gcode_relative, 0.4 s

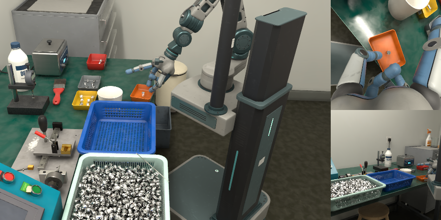R 299 157 810, 26 41 -87, 84 -54 0, 34, tips 0 -26 157, 126 0 136, 0 27 158, 25 0 106. Camera -661 1126 1546, 56 -63 -53, -72 -69 6

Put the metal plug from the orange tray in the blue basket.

G91 G1 X11.3 Y20.8 Z-14.6 A0.0 B0.0 C0.0 S33.6
M100 (ring) -1.2 0.0 -5.6
